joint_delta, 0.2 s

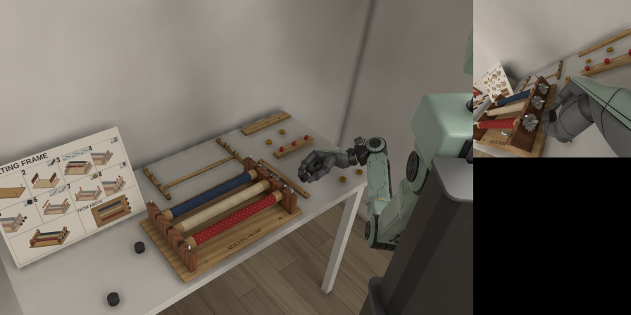R joints 4 17 88 68 -105 4, 509 199 907, -66 64 -39, 73 66 -17, 12, tips 20 35 148, 20 78 149, 8 54 75, -14 52 67. Torso joints 609. Base. Camera -602 395 1871, 77 4 -63, 8 -100 4

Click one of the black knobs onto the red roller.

R485473491512526496488t501516495i502483495m500500500r500500500 B500500500
